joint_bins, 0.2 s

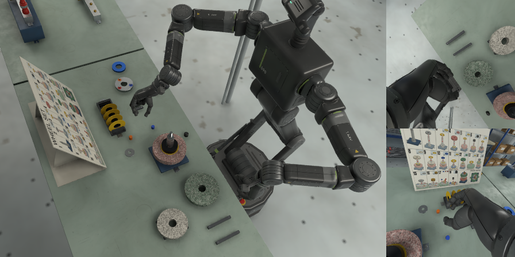R joints 81 41 -95 97 40 -67 115, 582 -170 1002, 23 33 -92, 79 -61 -2, 27, tips 15 26 125, 24 68 125, 6 68 125, -10 41 66, -21 39 59. L joints 87 78 -90 111 97 -78 125, 393 319 1047, 8 -75 -65, 1 -65 76, 43, tips 15 -18 125, 21 -76 125, 4 -76 125, -12 -77 122, -28 -79 109. Torso joints 392. Base. Camera 965 696 2294, -35 -45 -82, -87 48 11

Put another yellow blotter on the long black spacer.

129 123 129 114 132 113 140 64 128 130 128 128 126 128 128 126 128 128 127 128 128 128 129 128 128 128 128 128 128 128 115 128 128 128 128 128 128 128 128 128 128 128 128 128 128 128 129 128 128 128
